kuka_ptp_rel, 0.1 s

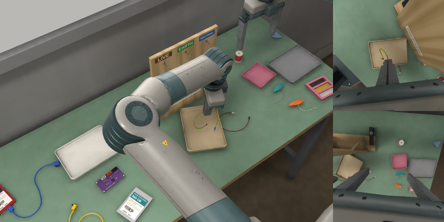R joints 111 29 -98 69 -74 98 -140, 716 -227 1025, 0 0 -100, 0 -100 0, 128. L joints 115 21 -112 102 104 -70 146, 605 44 917, 13 -5 -99, 93 -34 14, 2. Torso joints 580. Camera 45 492 1856, 53 -28 -80, -50 -87 -3

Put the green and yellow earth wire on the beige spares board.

L: GRIP(0.3)
